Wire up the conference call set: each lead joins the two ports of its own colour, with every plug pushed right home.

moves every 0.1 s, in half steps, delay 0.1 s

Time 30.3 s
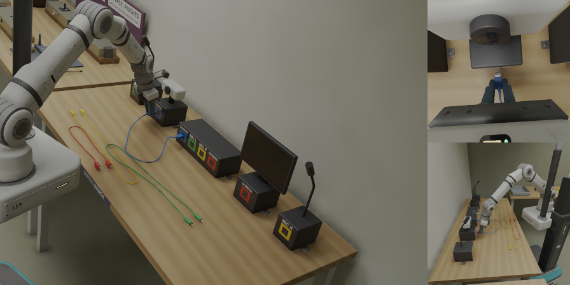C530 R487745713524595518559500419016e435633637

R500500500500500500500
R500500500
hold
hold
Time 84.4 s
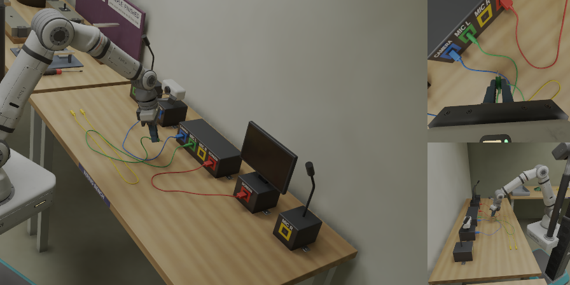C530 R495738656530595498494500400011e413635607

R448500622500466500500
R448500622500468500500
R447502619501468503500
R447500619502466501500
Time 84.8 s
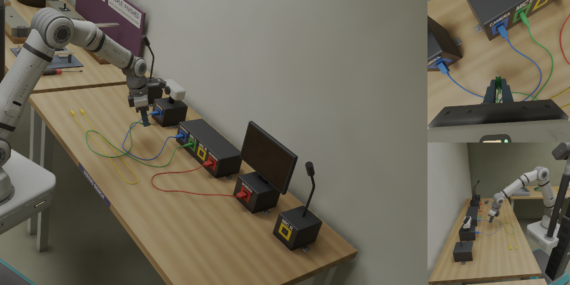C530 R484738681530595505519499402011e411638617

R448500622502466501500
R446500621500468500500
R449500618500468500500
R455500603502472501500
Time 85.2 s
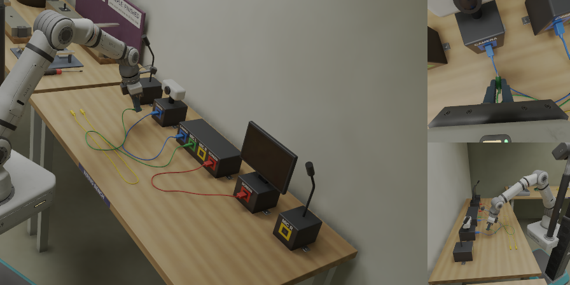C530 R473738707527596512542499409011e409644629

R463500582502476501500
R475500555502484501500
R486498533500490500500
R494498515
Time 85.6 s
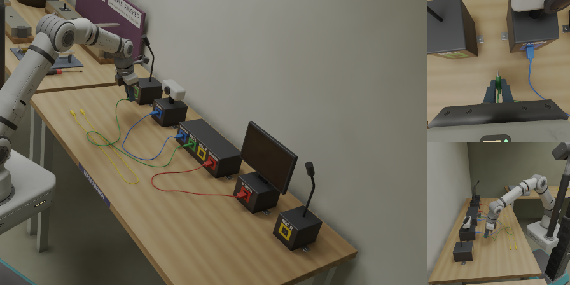C530 R465739725524596517557500418011e408650638

hold
hold
hold
R500500500
hold
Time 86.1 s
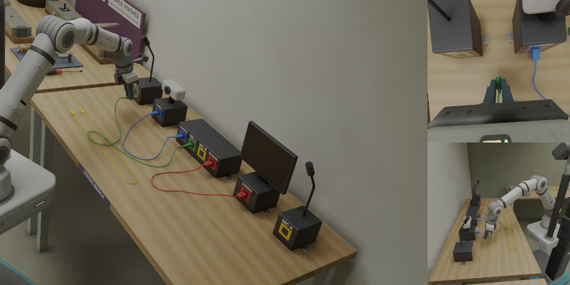C530 R464738727524596517559500419011e408651639

hold
R488502521
R475506544
R466510562
R465512566
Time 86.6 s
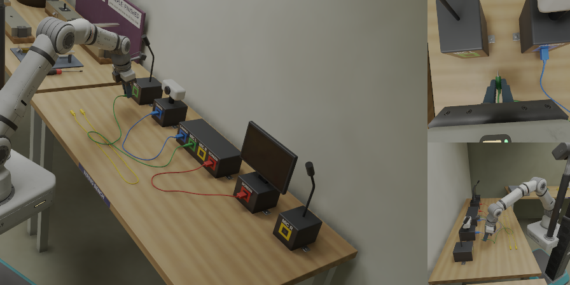C530 R461739733524596517558500419011e407653642

R474518563
R488524560
R503526550
R509522540
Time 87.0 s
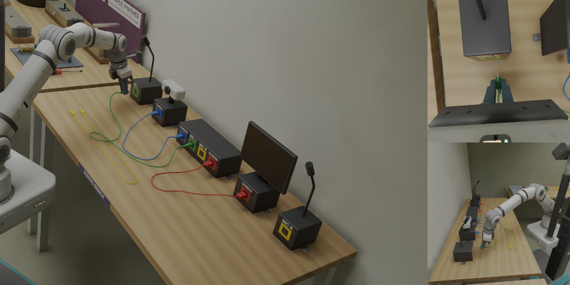C530 R456744746524596517558499419011e406662652

R512512526
R511504515
R509498505
R504498501
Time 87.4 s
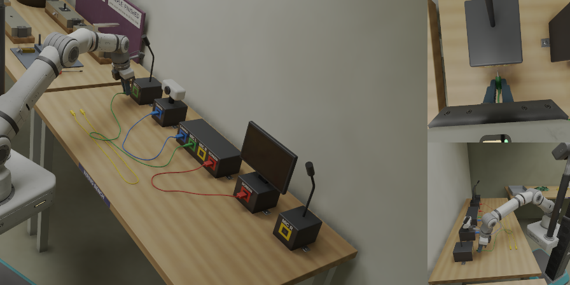C530 R459746751524596517559500419011e408670657

hold
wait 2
R505500504
R510500508
R514500509
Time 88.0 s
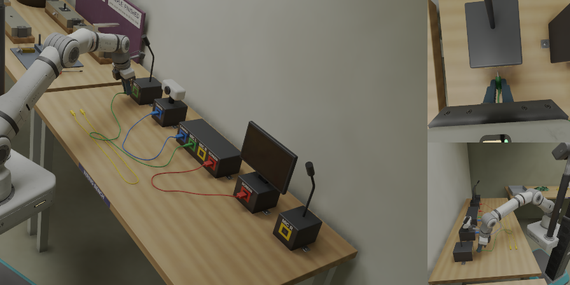C530 R459746751524596517559500419011e409671657

R514500509
R514500509
R515502510
R517500513
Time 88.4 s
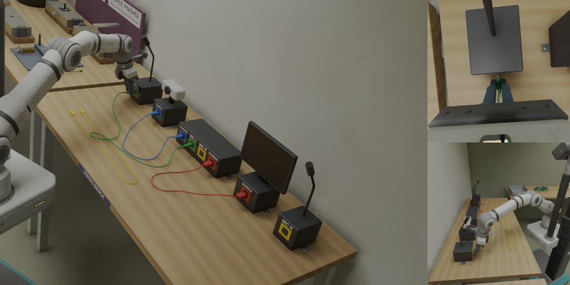C530 R462746753524596517558500419011e410674659

R518500513503500499500
R522502515
R520502514
R520502514
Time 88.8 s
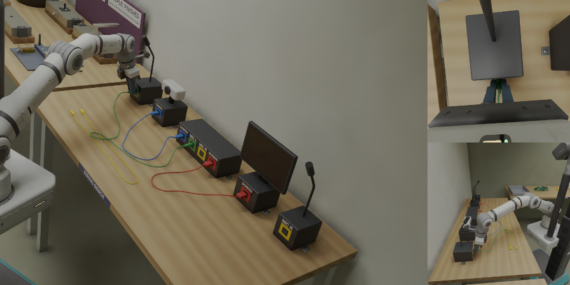C530 R463746754523596516558500419011e412678661

hold
hold
hold
hold
R511502506
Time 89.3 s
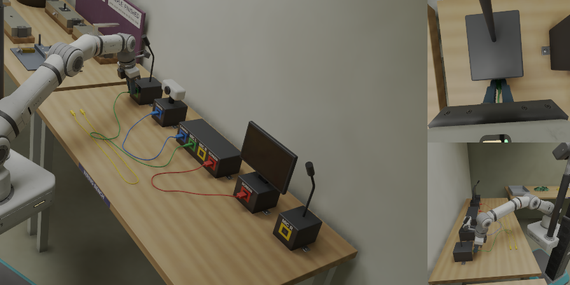C530 R463746754522596515558499419011e412680661

R500502500
R499502497
hold
R497500497
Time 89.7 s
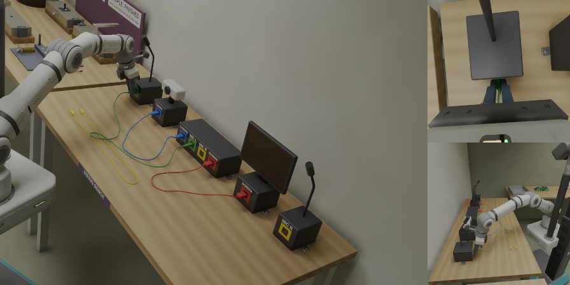C530 R463746754524595518558500419011e411676659

hold
R497500497498500499514
hold
hold
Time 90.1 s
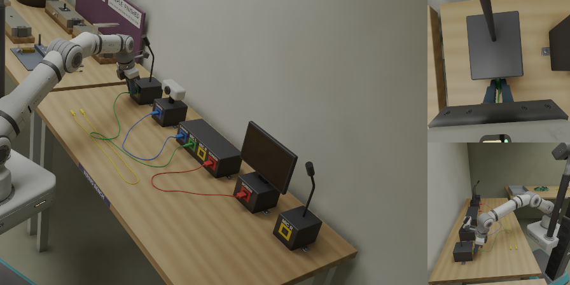C530 R463746754525595518558500419011e411675659

hold
hold
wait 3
R488472491
R476444478500498500500
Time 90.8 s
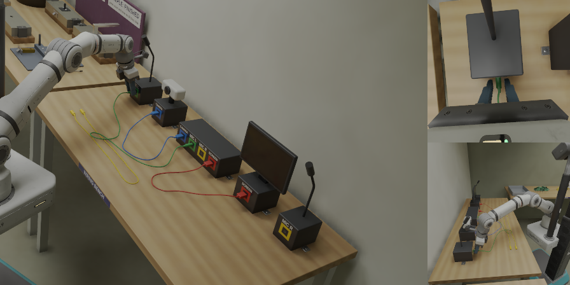C530 R463746754524595517558500419025e411675659

R464428454499490502500
R458436429499478504500
R455448402497466503500
R452462384497458503500
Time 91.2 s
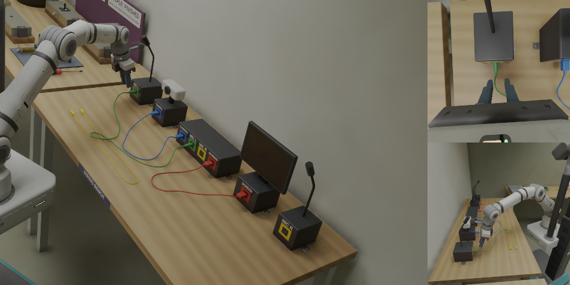C530 R456733745522596519565500424025e406660650

R452474377494454504500
R453478375494452504500
R453484374492452504500
R454492372493452502500
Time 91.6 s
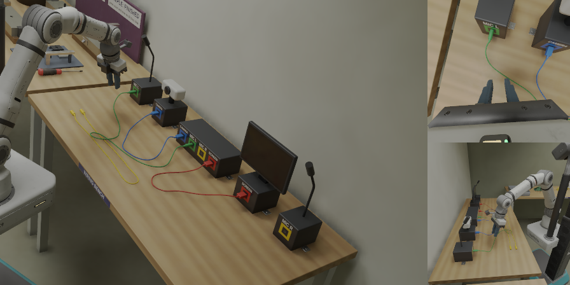C530 R446727720513597522586500448025e399639627

R453498375493452502500
R456500383493454502500
R466502408493464502500
R478502438495476502500
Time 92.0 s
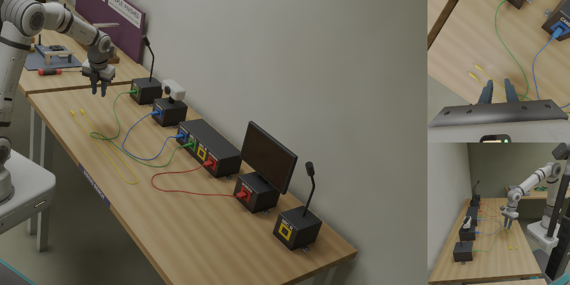C530 R436725694505598522598500480025e391629607

R490502471497488501500
R497500490
hold
hold
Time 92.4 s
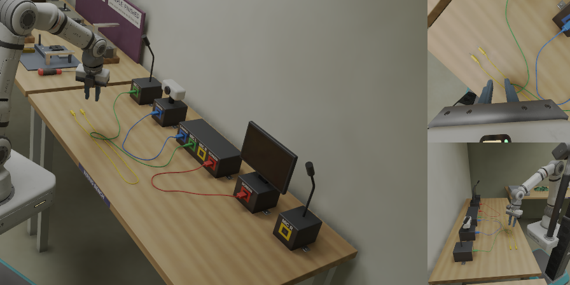C530 R433725686502598520600500492025e389627601

R500500500
B501500499
B506500491
B516500476
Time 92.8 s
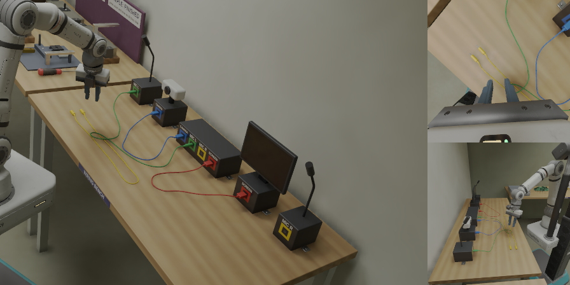C530 R433725686502598520600500491025e389627601

R503500497 B526499456
R506500496 B536499439
R503500499 B543498422
B547498409
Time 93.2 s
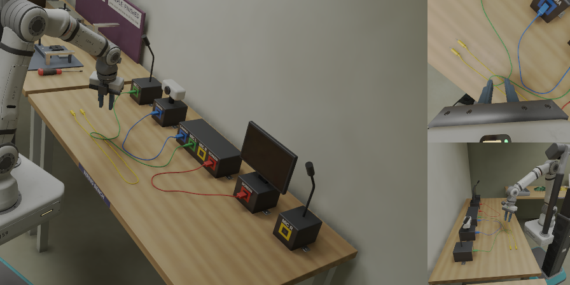C530 R451726671504598520599500483025e398627593

B547498403
B544498399
R501500498 B539497402
B530497412
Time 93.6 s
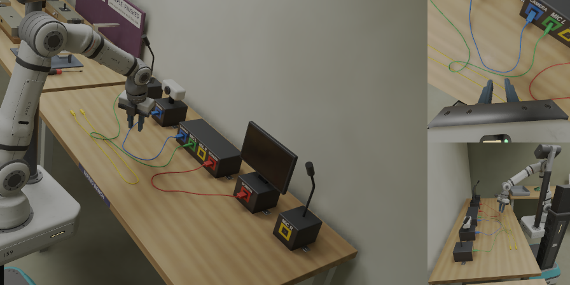C530 R481725642507598519594500466025e415627575

B521496431
B510495457
R496500505 B503493482
B501492501
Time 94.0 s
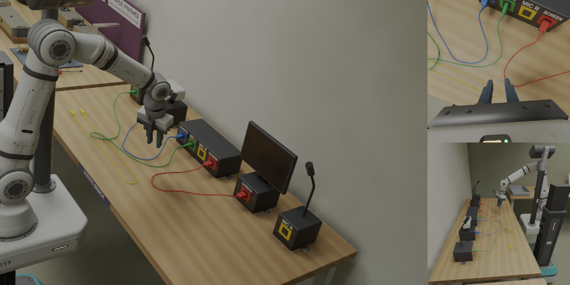C530 R496726625509598518589500454025e423627564

R497500503 B502492517
B502492536
R499500502 B502492556
R497500503 B502492573
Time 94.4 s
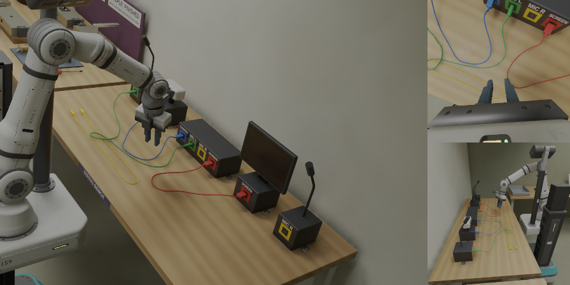C530 R493726629509598518590500457025e423627565

R499500502 B502492585
R499500502500498500500 B501491597
B502492607
R499500502 B501491616
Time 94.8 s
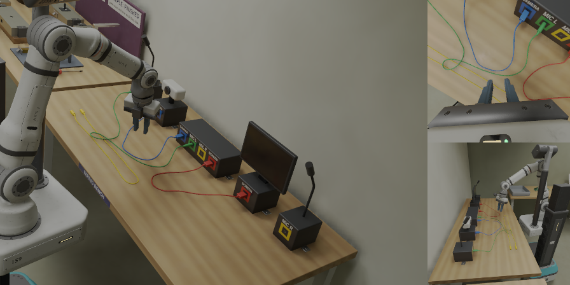C530 R481725645505598519596500473025e422627570

B501490622
B502490627
B501488626
B500486624
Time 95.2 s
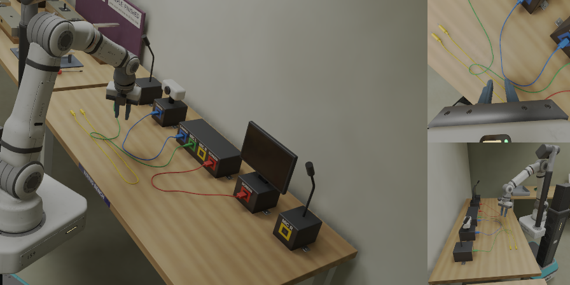C530 R461726663501598520600500494025e420627577

B501487619
B502487611
B499483594
R495496496 B501485581
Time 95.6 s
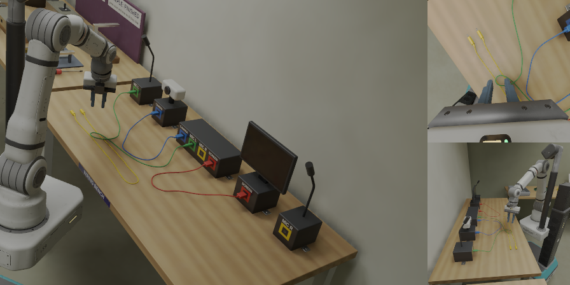C530 R437726676497598520599500516025e415627583

B501484567
B500481547
R497496497
R508502501
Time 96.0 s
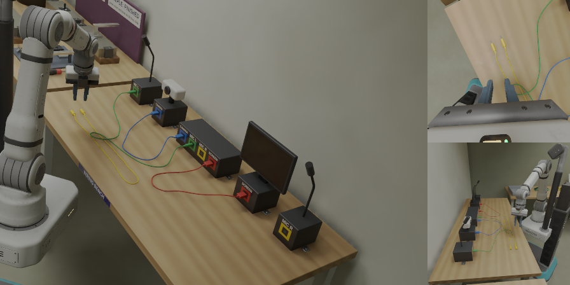C530 R422725681495598519596500528025e412627587

hold
R499500497500502500500
hold
hold
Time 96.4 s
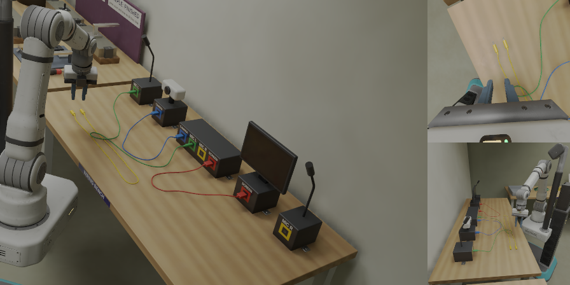C530 R421726682494598519596500529025e411627587

hold
hold
hold
hold
R500516528502492501500 B500500500
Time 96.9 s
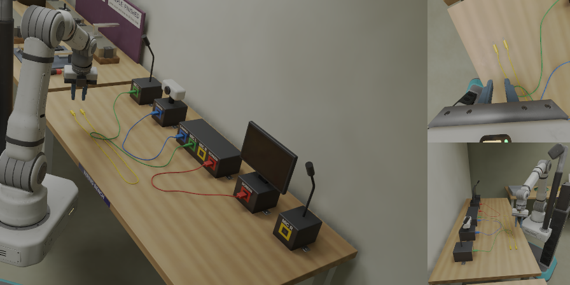C530 R421726682494598519596500529025e411627587

R499536559506482502500
R499554589507474503500
R497560599509472504500
R497556593509474504500
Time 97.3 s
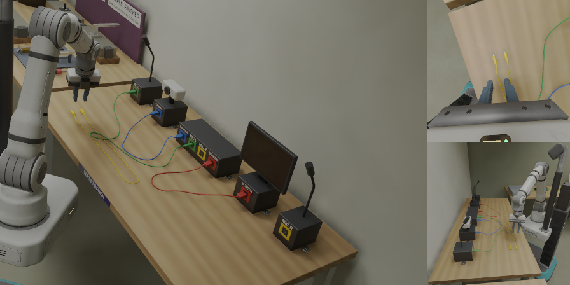C530 R421734695490597522591500542025e413631599

R500546575509478504500
R499528549506486502500
R500514528504492501500
hold
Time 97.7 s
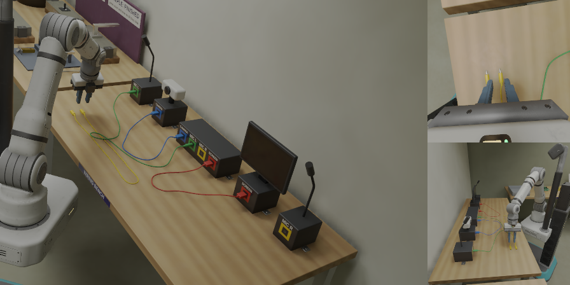C530 R420743709485596524584500554025e416639614

R501500503
R500500500
hold
hold
R502518501500498500500
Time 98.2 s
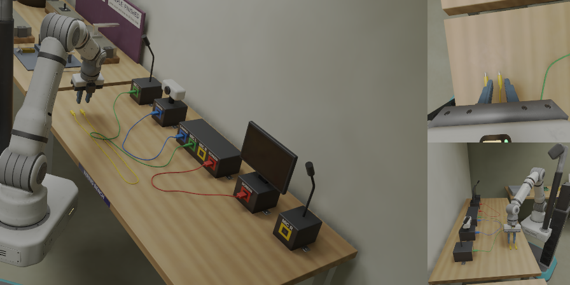C530 R420743710484596525584500555025e416640615

R502536501500496500500
R502544501500496500500
R503538499500496500500
R503532499
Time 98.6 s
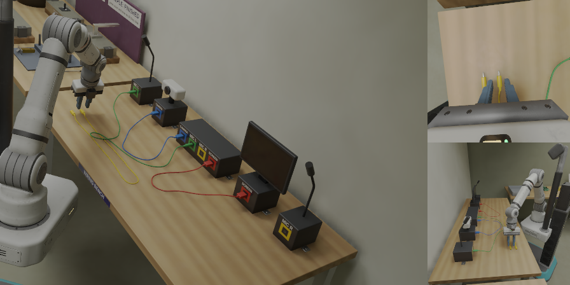C530 R420750710483596525582500557025e417642618

R500526500
R500516500
R500510500
R500506500
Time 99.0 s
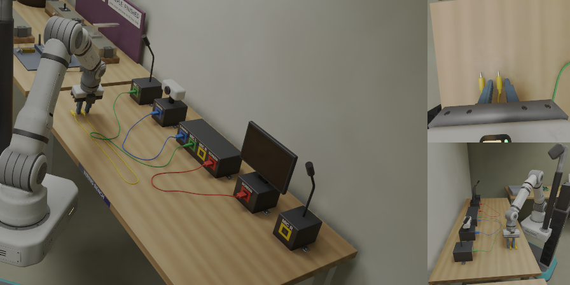C530 R421755710483596524582500557025e417643621

hold
R500502500500500500475
hold
hold
hold
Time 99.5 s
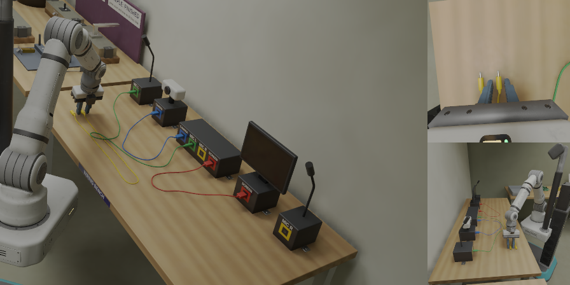C530 R421755710483596524582500557020e418644621

hold
hold
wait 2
R506474496
R514446490
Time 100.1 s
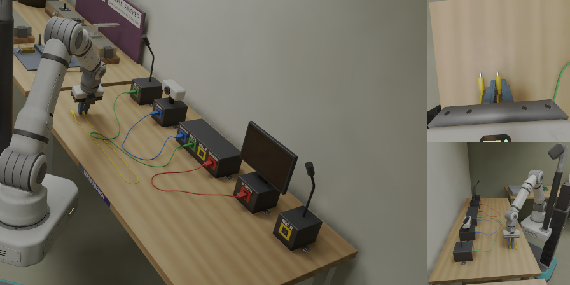C530 R421755710483596524582500557011e418644621

R529426481500506500500
R545426472500512500500
R569446458500526500500
R589468444500538500500
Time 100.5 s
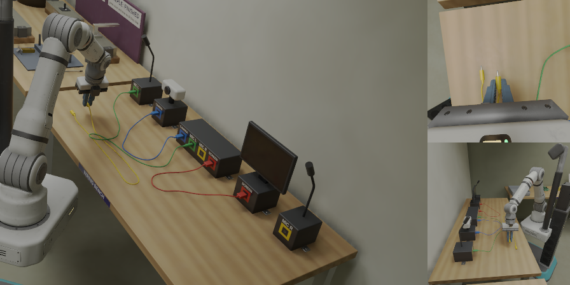C530 R426742706484596525584500554011e418638613

R601488435500546500500
R606498433500550500500
R607502431498550499500
R607502431498550499500
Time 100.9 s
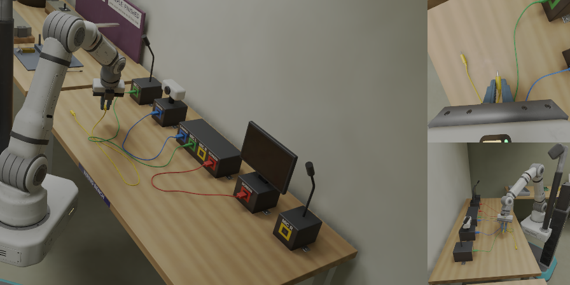C530 R447738693492595529597500525011e423633602

R607500431500550500500
R607500431500550500500
R609502432498550499500
R607502431498552499500
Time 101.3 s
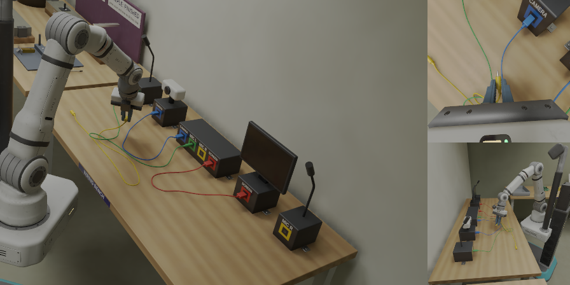C530 R469738679503595530599501489011e427631594

R607500431499552497500
R608500429501550498500
R608500429500550500500
R608500429498550499500
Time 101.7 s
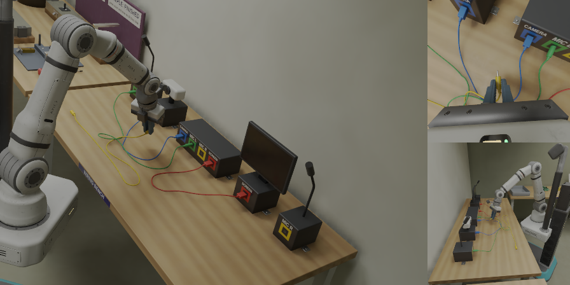C530 R492738664514595527588500453011e432631590

R607500431498550499500
R605504437498548499500
R593514458501536498500
R577526482501520498500
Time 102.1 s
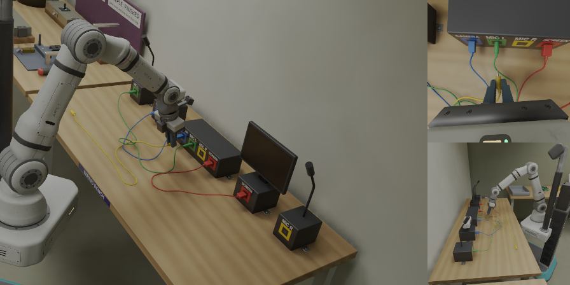C530 R514739649522596520566501425011e440632588

R562530500
R548530509498502499500
R532518512
R519506511
